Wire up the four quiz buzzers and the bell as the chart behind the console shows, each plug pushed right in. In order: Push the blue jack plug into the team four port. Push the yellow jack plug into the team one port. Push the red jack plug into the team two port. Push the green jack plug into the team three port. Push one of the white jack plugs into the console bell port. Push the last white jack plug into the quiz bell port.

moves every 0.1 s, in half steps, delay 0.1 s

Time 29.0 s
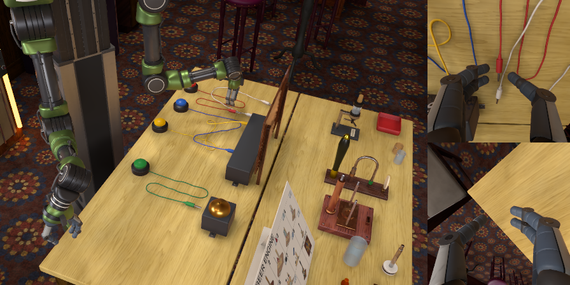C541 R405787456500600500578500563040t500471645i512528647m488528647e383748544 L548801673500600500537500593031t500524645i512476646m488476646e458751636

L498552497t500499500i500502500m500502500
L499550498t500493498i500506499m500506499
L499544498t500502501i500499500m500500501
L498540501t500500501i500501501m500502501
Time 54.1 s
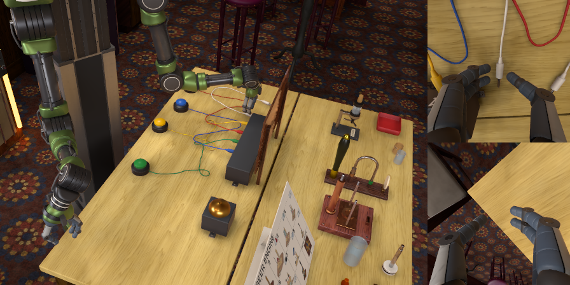C541 R405787456500600500578500563040t500471645i512528647m488528647e383748544 L570807667500600500549500587024t500521644i512479646m488480646e476749638

L498534501t500501501i500500501m500500501
L498520501t500491497i500507498m500507498
Lt500506503i500495502m500496502
Lt500507503
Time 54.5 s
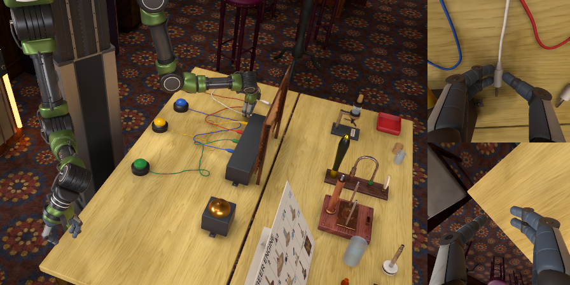C541 R405787456500600500578500563040t500471645i512528647m488528647e383748544 L570813667500600500549500587013t500514643i512485645m488484645e476749638

Lt500501501i500500501m500500501
Lt500485494i500512496m500511496
Lt500473485i500522491m500521491
Lt500472483i500524489m500523489
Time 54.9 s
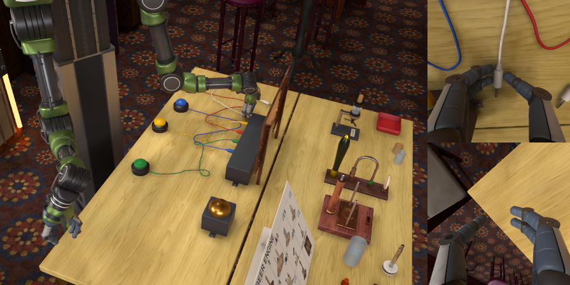C541 R405787456500600500578500563040t500471645i512528647m488528647e383748544 L569814667500600500549500587013t500514644i512485645m488485645e476749638

Li500524489m500523489
Lt500475486
hold
hold
L498490501
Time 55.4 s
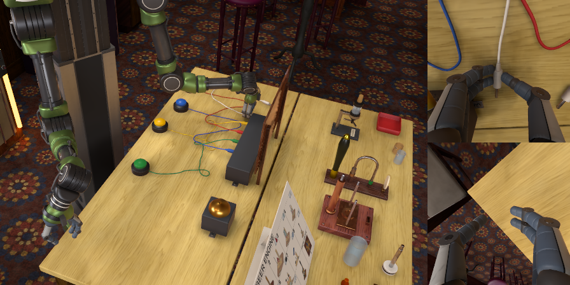C541 R405787456500600500578500563040t500471645i512528647m488528647e383748544 L569814667500600500549500587009t500511642i512486645m488486645e476749638

L498476501
L498452501
L492428498t500477488i500522490m500521491
L471412487t500482492i500518492m500517493
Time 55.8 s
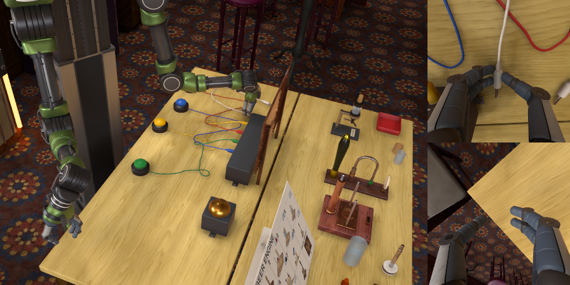C541 R405787456500600500578500563040t500471645i512528647m488528647e383748544 L569810667500600500549500587009t500512642i512486645m488486645e475749638

L447410471498500501500t500484493i500517493m500516494
L422434445497500502500t500482491i500518492m500517493
L408462423495500503500t500478489i500520491m500519492
L412484399493498504500t500475486i500522489m500521490
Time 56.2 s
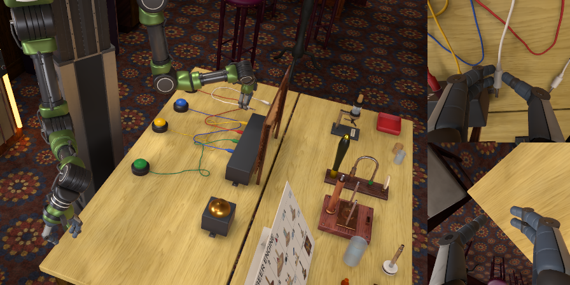C541 R405787456500600500578500563040t500471645i512528647m488528647e383748544 L561797661500600500549500587009t500512643i512486645m488486645e469750637

L423494383490496504500t500474485i500524489m500523489
L438498372489496505500t500474485
L445500367489496505500i500524488
L450500364490496506500
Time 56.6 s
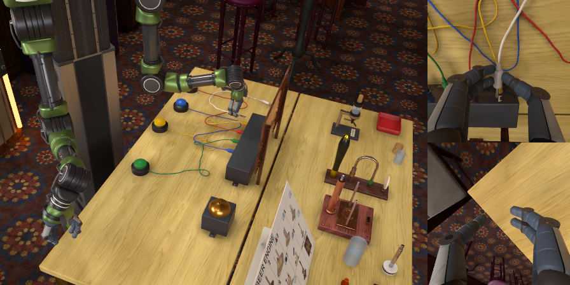C541 R405787456500600500578500563040t500471645i512528647m488528647e383748544 L549796643498600495547505588009t500512643i512486645m488487645e457751636

L450500364490496506500
L451498363490496506500
L450498362489494505500
L450500362489494505500
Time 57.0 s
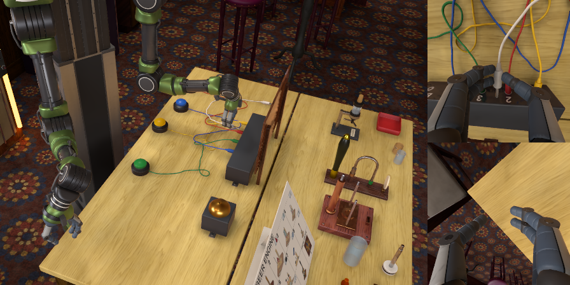C541 R405787456500600500578500563040t500471645i512528647m488528647e383748544 L540796618495599490545511589009t500512643i512486645m488487645e455751637

L450500362487496506500
L451500363488496507500
L451500363490496506500
L451504363491496505500
